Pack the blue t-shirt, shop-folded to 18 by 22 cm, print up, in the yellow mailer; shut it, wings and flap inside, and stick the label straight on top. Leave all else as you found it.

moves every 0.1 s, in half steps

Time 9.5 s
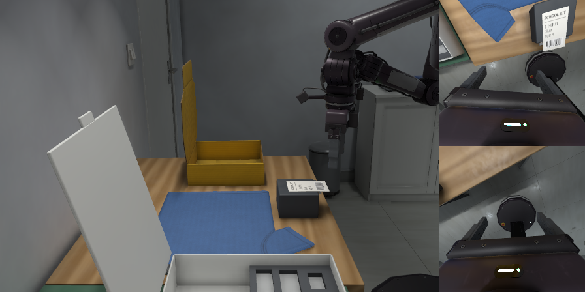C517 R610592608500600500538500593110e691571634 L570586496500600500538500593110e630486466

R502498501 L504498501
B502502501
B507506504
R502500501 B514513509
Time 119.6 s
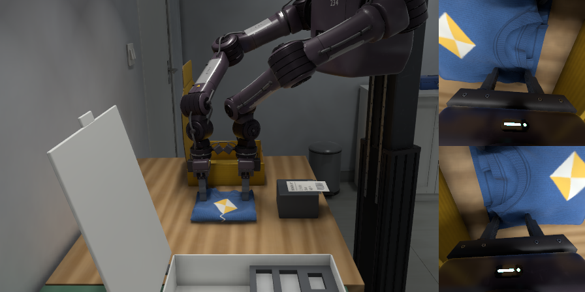C517 R485636559502600493495493400057e509527621 L517636557497600493505507600057e544528504

R503504497500500500490 L503504497498500499490
R503504497 L502506494
R501504496 L502506492501500498496
R502504499502500501495 L502504492
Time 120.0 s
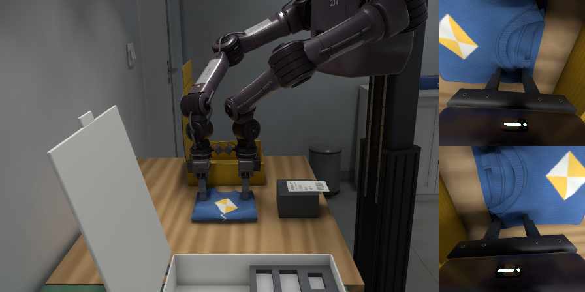C517 R485636558503600492495492400047e509527621 L517636557497600494505506600044e544528503

R502504499502500501490 L502504492498500499493
R502506499 L502506492
L502506492500500500497
R502504499502500501497
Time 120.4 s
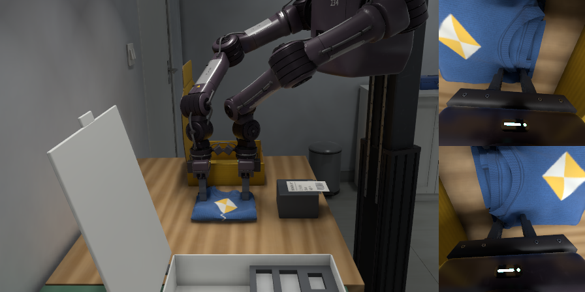C517 R485636557502600492495492400037e509527620 L517636556497600494505506600036e544528503

R503504497502500501490 L500504492498498499493
L500506492
R502506501 L502506492500500500497
R502506499502500501497 L502506492500500500495
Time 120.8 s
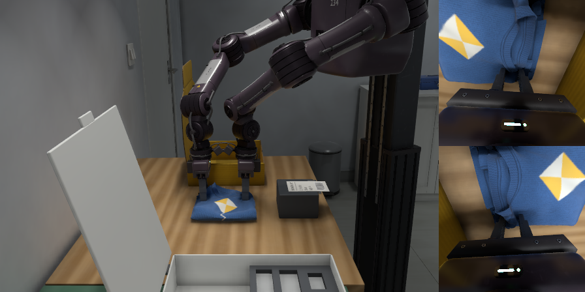C517 R485636556502600492495492400028e509527619 L517636555497600493505507600028e544528502

R502504499502500501490 L502506492500500500491
R502504499 L502506492
R502506499 L502506494
R502506499500500500497 L502506492498500499497
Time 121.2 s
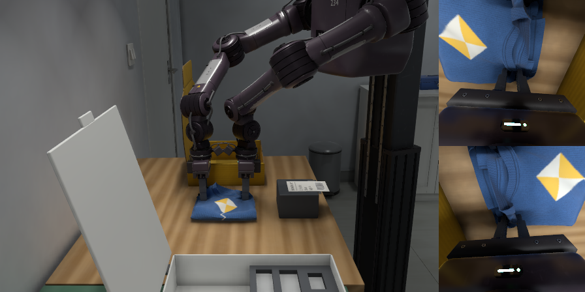C517 R485636556502600493495493400019e509527618 L517636555497600494505506600020e544528501

R503506497500500500490 L502506492498500499490
R501504496 L502506492
L502506492
R501506498 L502506492500500500497
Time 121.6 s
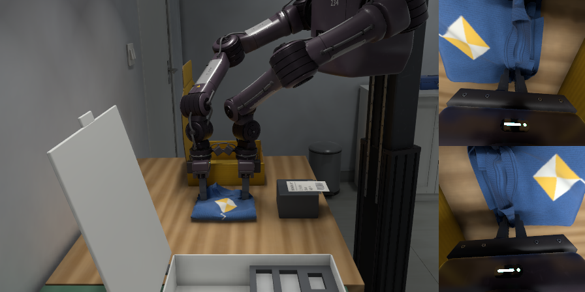C517 R485636555502600492495493400012e509527618 L517636554497600493505507600012e544527501

R501506496502502501494 L502506492
R501504496 L503506490500500500496
R501504496500500500495 L503506490501500498495
R502504494500500500495 L502506492
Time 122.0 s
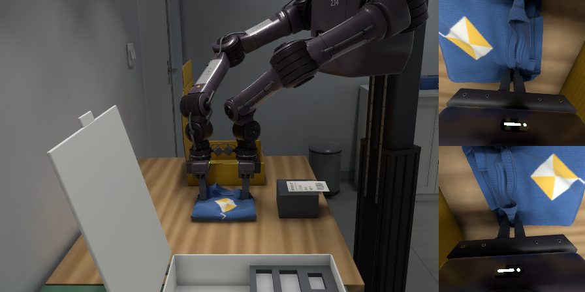C517 R484636555503600493495493400009e509527617 L517636553497600494505507600007e545527500

L502508492
R503504497 L502506492
hold
R503506497
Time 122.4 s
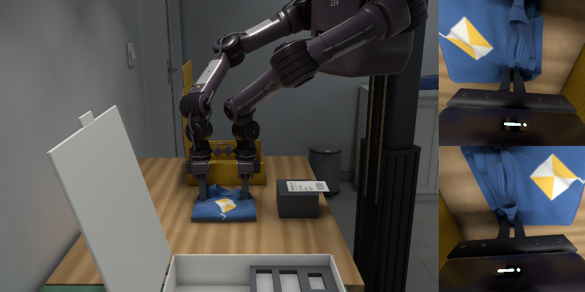C517 R484635554502600493495493400009e509527616 L517636553497600494505506600007e545527500

hold
R502504499 L504508495
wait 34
R502500499 L504502493
R503496497 L504498493
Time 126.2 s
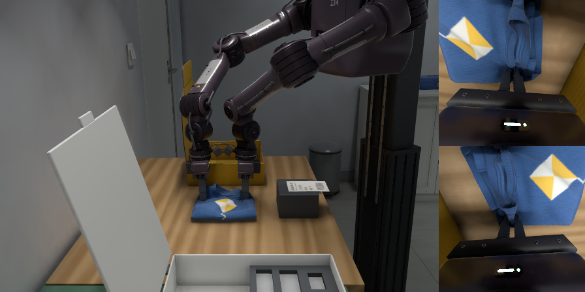C517 R484635554502600493495493400009e509527616 L517636552497600494505507600007e545527499

R503488497 L504490495
R505480497 L506482495498500501500
R505476497 L506476495
R503474497500498500500 L506474495
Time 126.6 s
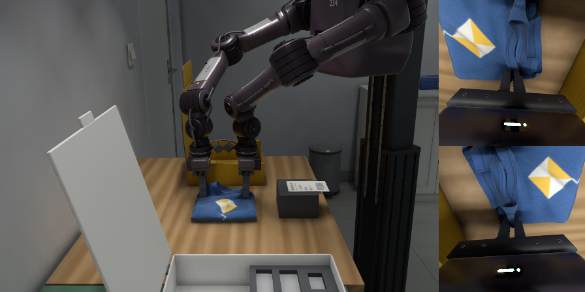C517 R485632553502600493495493400009e508526618 L517632551497600493505508600007e544526498

R503472497 L504472495
R505472497 L503472497
R503474497 L503474497
R503478497 L503478497
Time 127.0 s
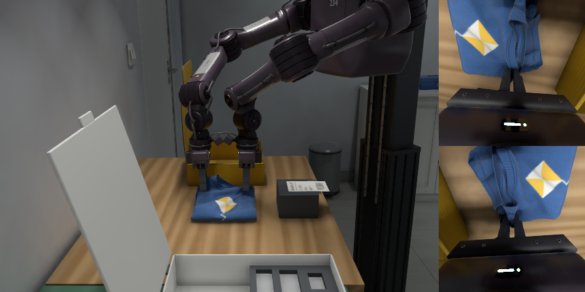C517 R485626552503600493495493400009e507523619 L517626550497600493505508600007e544523495

R502484499 L502482499
R502488499 L504488499
R502492501 L504494499
hold
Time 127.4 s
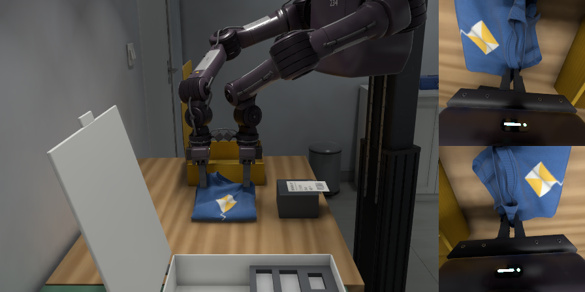C517 R485624552503600493495493400009e507522619 L518624550497600493505508600007e544522494

hold
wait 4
R504498499
hold
hold
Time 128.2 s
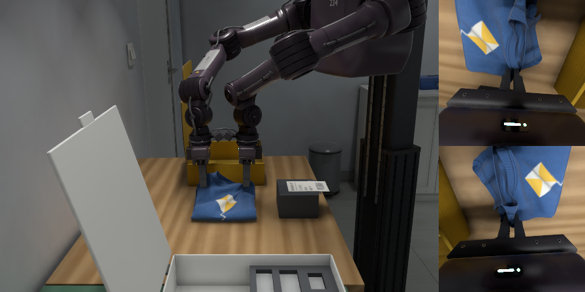C517 R485624552503600493495493400009e507522619 L518624550497600493505508600007e544522494

hold
R501506502 L502506501
R501514502 L501512502
R501522502 L501518502
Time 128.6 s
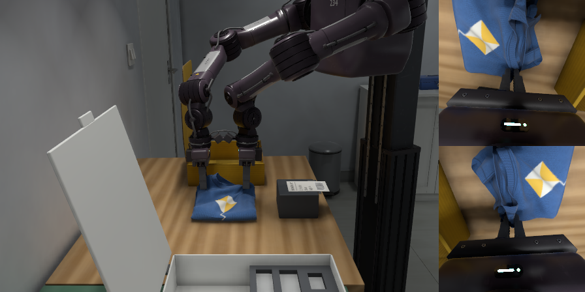C517 R485626553503600493495493400009e507523619 L518626551497600493505508600007e544522495

R501528502 L501522502e498506514
R503530505 L501524502498500501500
R503528505 L501522502
R501522504499500502500 L501520502
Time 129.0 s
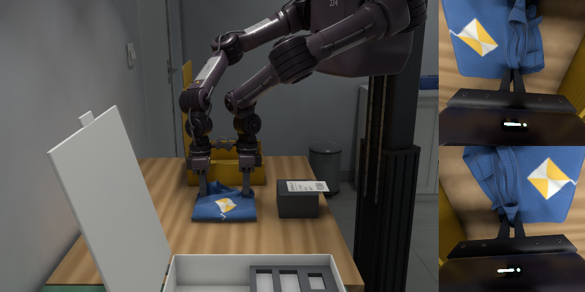C517 R485632553503600493495493400009e508526618 L517631551496600491505509600007e544524498

R501518502 L501516502
R501512502 L501510502
R502508501 L503506503498500499506
L503502503
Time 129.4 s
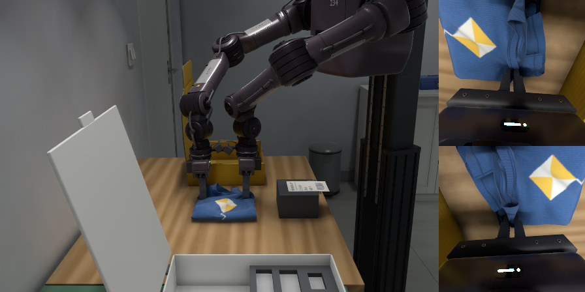C517 R485635554502600493495493400009e509527617 L517633552497599491505510599007e544526500

R502502499 L503500505500500500518
L503498505
L502498507500500500524
L503496509
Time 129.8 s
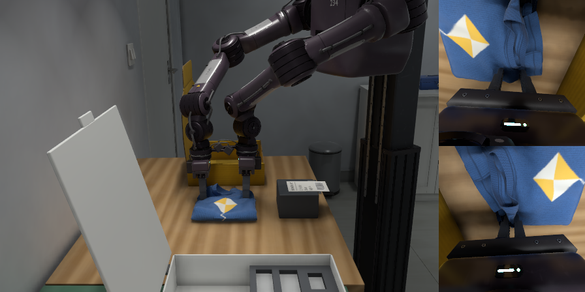C517 R485635554502600493495493400009e509527617 L517633554497600491505510599036e544526501

L505494512500500500511
L505494512
L503496511500500500509
L503498511
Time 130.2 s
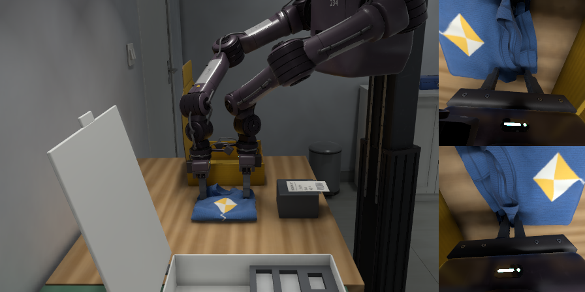C517 R485635554502600493495493400009e509527617 L518632556497600491505510599056e544527503

L503498509500500500504
L502498507
L503498505
hold
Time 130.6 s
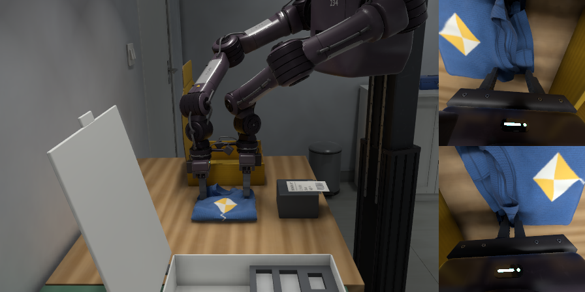C517 R485635554502600493495493400009e509527617 L518632558497599490505510599060e544527505

hold
hold
L501502498
L501506498
L501510498
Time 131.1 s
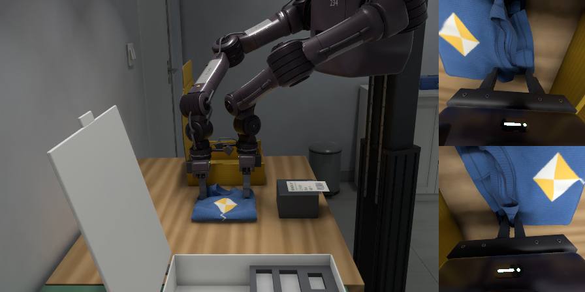C517 R485635554502600493495493400009e509527617 L518633558497600491505510599060e544527505

L499510498
L499508498
L501506498
L501504498
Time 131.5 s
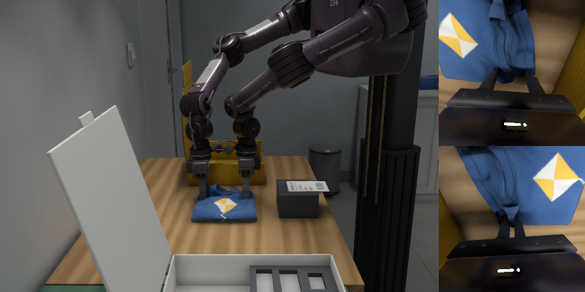C517 R485635554502600493495493400009e509527617 L517635558497599490505510599060e544528505

hold
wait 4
L502502499
L501506498
L501508498
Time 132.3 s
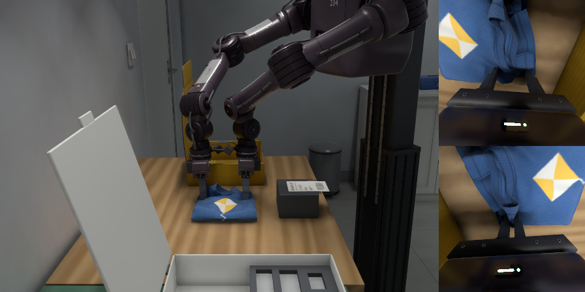C517 R485635554502600493495493400009e509527617 L517636557497599490505510599060e544529506

L502506499
L503506497
hold
L503506497498500499500
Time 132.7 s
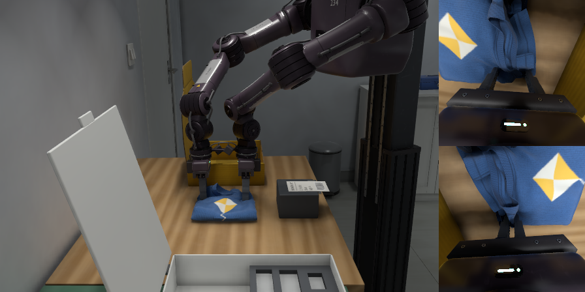C517 R485635554502600493495493400009e509527617 L517636557497600491505509599060e544529506

hold
hold
L503506497500500500493
L502506494
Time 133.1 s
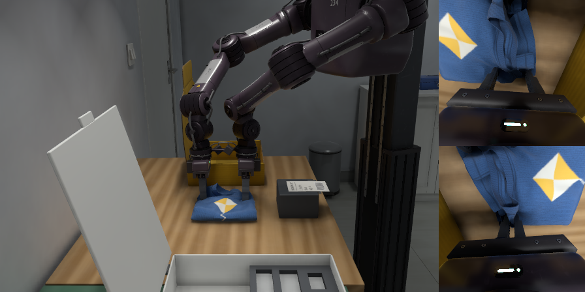C517 R485635554502600493495493400009e509527617 L517636557497599490505510599060e544529506

L502506494498500499490
L502506492496500499500
L503506490496500501500
L502506492498500501494
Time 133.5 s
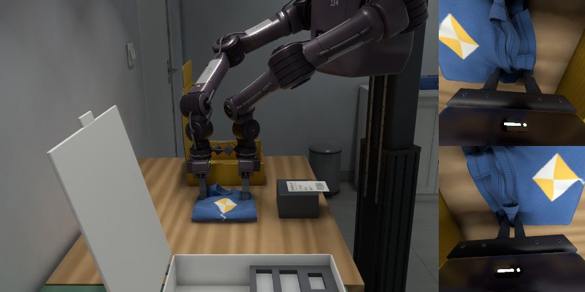C517 R485635554502600493495493400009e509527617 L517636557497599489505511599050e544529506

L502506492496500499490
L502506492496500499500
L504506495498500501495
L502506492496500501500
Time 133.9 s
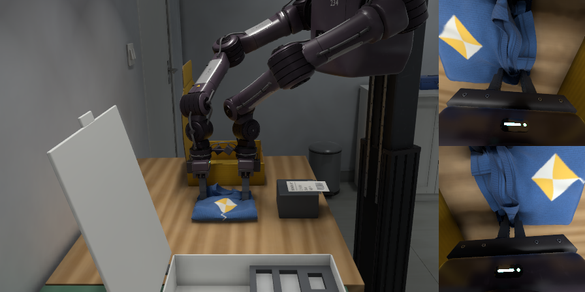C517 R485635554502600493495493400009e509527617 L517636556496599487505513599036e544529507

L502506494496500499495
L504506493496500499500
L504506493496500501494
L504506493496500501500
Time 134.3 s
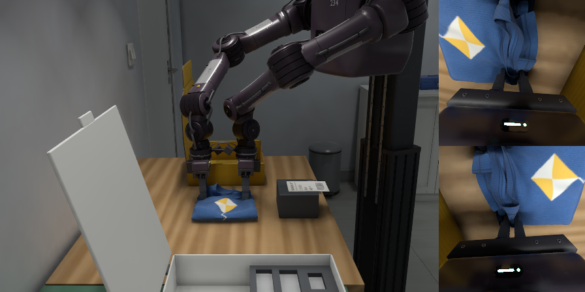C517 R485635554502600493495493400009e509527617 L517636555496599484505516599026e544529508

L504506495496500499495
L502508492494500500500
L504506495494500500494
L504506493492500500500
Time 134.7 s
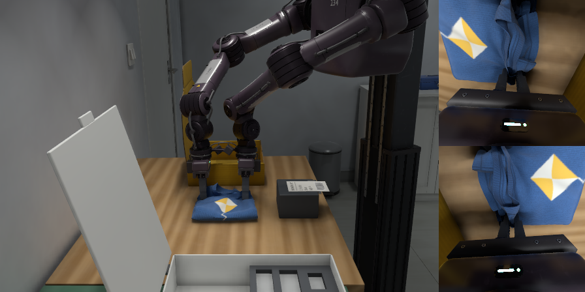C517 R485635554502600493495493400009e509527617 L517636554496598480505520598018e544529511

L504508495494500500494
L502506492
L504506493500500500494
L502506492
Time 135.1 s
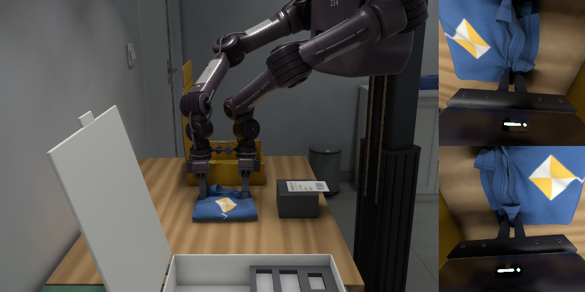C517 R485635554502600493495493400009e509527617 L517636553495597477504523597011e544529512

L504506493501500498500
L504506493
L505506491501500498495
L505506491
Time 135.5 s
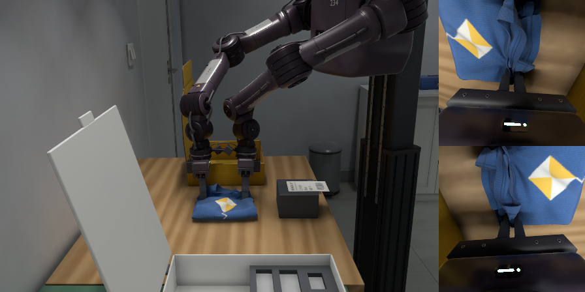C517 R485635554502600493495493400009e509527617 L517636553496597477505523597008e544529511

L504506493
hold
hold
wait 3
R502496499 L504500493
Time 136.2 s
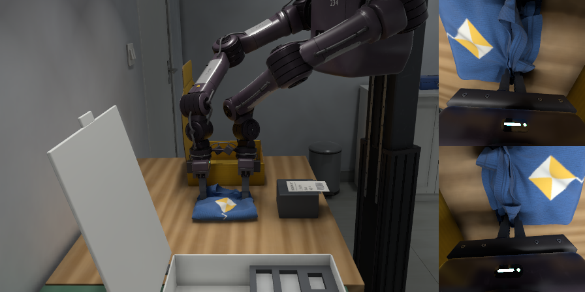C517 R485635554502600493495493400009e509527617 L517636552496597477505523597008e544529511

R501492496 L504494493
R502486492 L504486493
R505478491 L505476491502500501500
R505470489 L505468491504500501500
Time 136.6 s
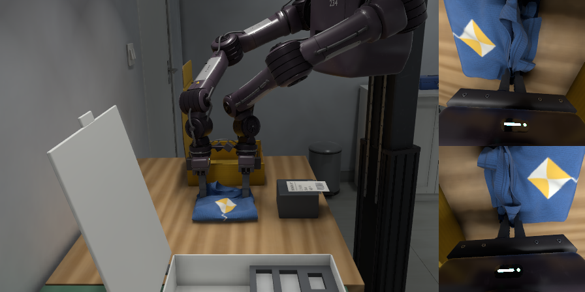C517 R485631552502600493495493400008e509526617 L517632551496598478505522597008e543528508

R505466489 L505462489
R505464491 L505458489502500501500
R505462491501500498500 L506458487504500499500
R507460492501502498500 L506458487504502499500e497472468
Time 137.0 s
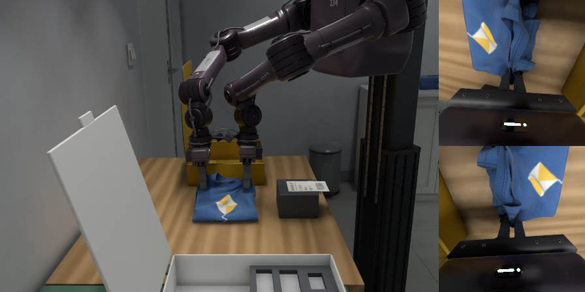C517 R485623550503600493495493400008e507523618 L518623548496598481505519598008e543523501

R509462492501506498500 L508458486504506501500e494462473
R509460492500508500500 L511458485504508501500e494454471
R511458493501508498500 L512458483504508501500e499460468
R512458493501506498500 L509458484504508501500e504470468
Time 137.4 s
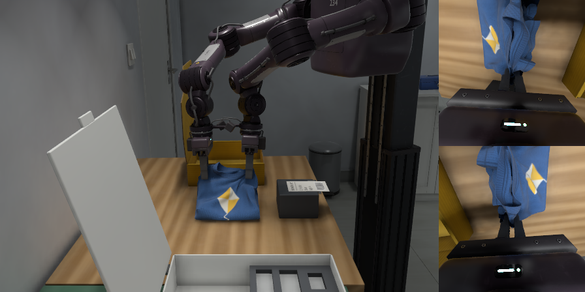C517 R487614548503600493489493401009e506519619 L520614545494599484510516598008e542514494

R512458495500508500500 L509460484504508499500e502462471
R513458500500512500500 L510460486502512499500e499454483
R512460502498516499500 L507460490500516500500e500460487
R511460505498518499500 L506460494499520502500e502466488
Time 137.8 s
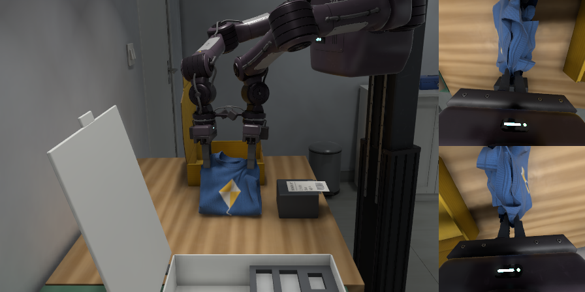C517 R489605548503600492479492402009e505516622 L521605542492599486520515597008e542505488

R512460514498522499500 L506460495499522502500e500458492
R513460519498524499500e495478530 L506462494498522499500e499448498
R514462523498524499500e493466529 L506462494498524499500e499454496
R513462525498524501500e495462530 L505462497498524501500
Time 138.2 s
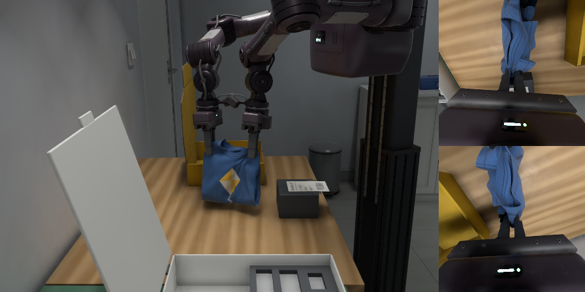C517 R491597553501599489463491408008e504511629 L522597541489599487537516592008e543495487

R515462526498524501500e498466529 L505462497498524501500
R517464526498524499500e499466529 L503464497498524501500
R517466526498526499500e501468525 L502466499498524501500
R518468524498528501500e502474528 L500466500498528501500e506460502
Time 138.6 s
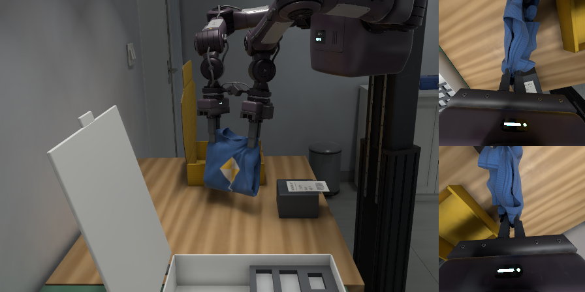C517 R495589558498599488446489417008e504503636 L522589540486598488553518583008e544489485

R516468524497530503500e504474526 L498468501498530501500e507452504
R518468524499530504500e505472525 L498470501497530503500e508462502
R518470524497530503500e505476525 L499470502497528503500e507472496
R518472522498528501500e506478523 L498472501497526503500e508478494
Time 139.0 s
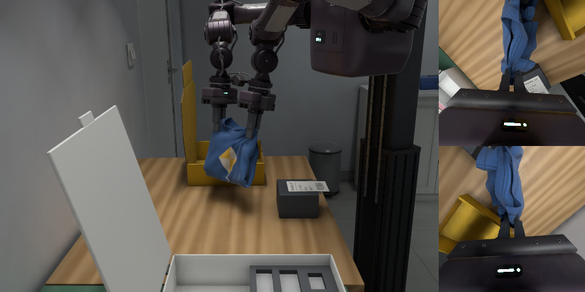C517 R498583564493599486429485432008e505497643 L521582541481598489570521568008e546480486

R518474522498526501500e507474519 L495474503498526501500e508480494
R516478522499524502500e505480516 L495478503498524501500
R515480519499522502500e505488516 L497480503497522503500
R516484517498518501500e507488512 L498484501499518504500
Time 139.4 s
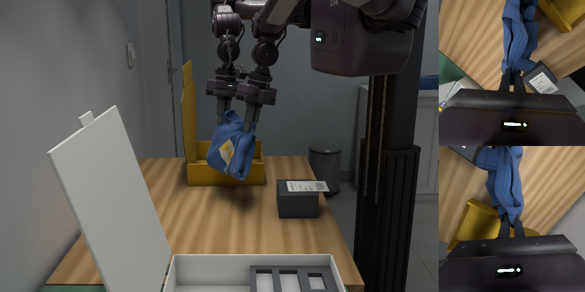C517 R501578568489598487418483445008e507493648 L520578542478597491580523555008e547475485

R514486515498516501500e506484508 L498486501499514502500
R510488509499512502500e503486505 L499488502500512500500
R506492506500508500500e501490502 L501492502500508500500
Re501490498
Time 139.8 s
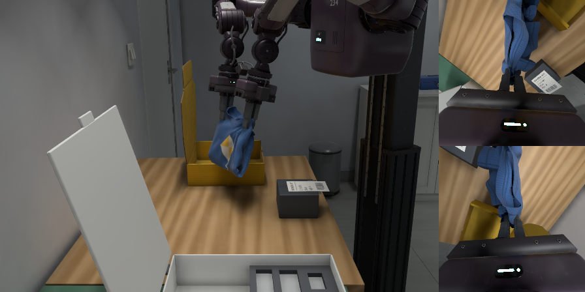C517 R503576571487598487414483452008e508490650 L519576542477597493584524549008e548474484

R504498499500502500500 L502498499499502502500
L502500499
R502498499
hold
hold
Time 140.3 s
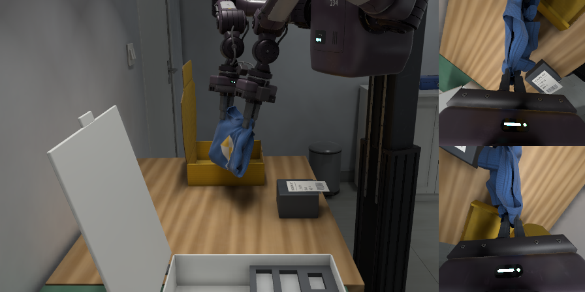C517 R503576571487598487414483452008e508489650 L519576542476597492584524548008e548474484

hold
hold
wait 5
B500500497
B500500487
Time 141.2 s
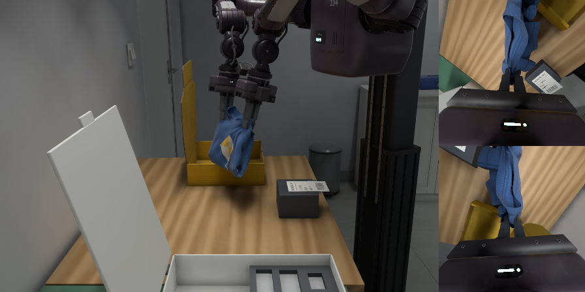C517 R503576571487598487414483453008e508489650 L519576543476597493585524547008e548474484

B500500473
B500500460
B499500449
B499500440
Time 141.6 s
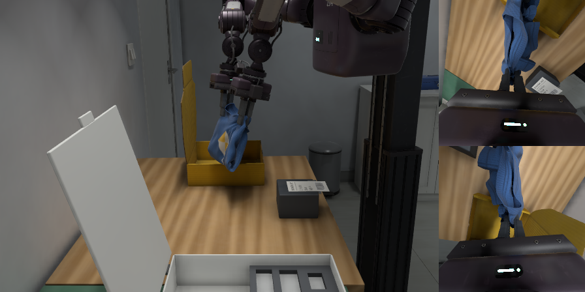C517 R503576586486598489408483465008e518489662 L515576555475597496590524536008e538474492

B500500433
B500500429
B499500428
B499500430
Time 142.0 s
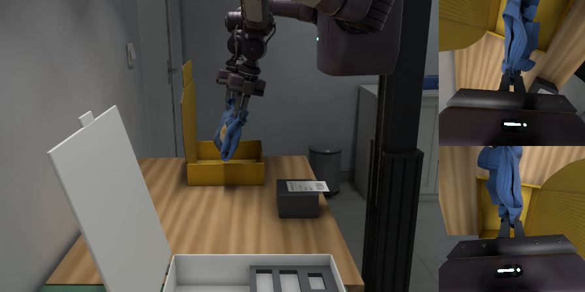C517 R508576609484598492403483486008e539489680 L513576577475597501596524515008e522474510

B500500434
B500500441
B499500451
B499500462
